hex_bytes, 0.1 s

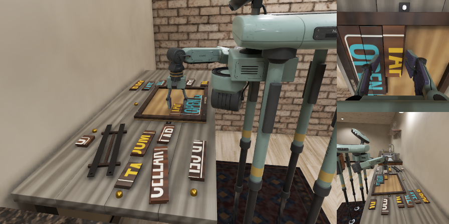R 28 430 1000, 0 100 0, -98 0 18, 64. Base. Camera 479, -2 42 91, 100 4 0

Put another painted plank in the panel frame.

87B8297AF800800800770800800800
